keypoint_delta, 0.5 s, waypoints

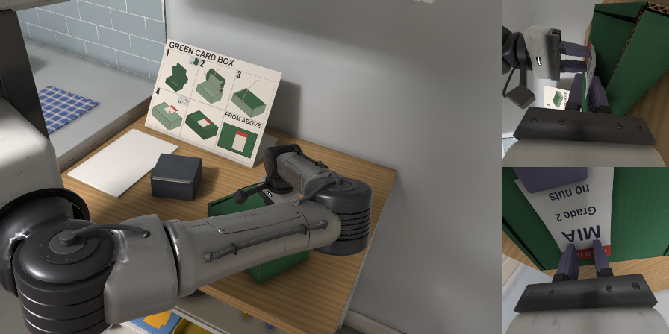R 111 755 773, 0 100 0, -55 0 83, 26. L 30 748 717, 82 14 55, -11 99 -8, 13. Base. Camera 838, 4 62 79, 100 -7 0

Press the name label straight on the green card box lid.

R499503500502500496498500504 L430465495495545496505457503
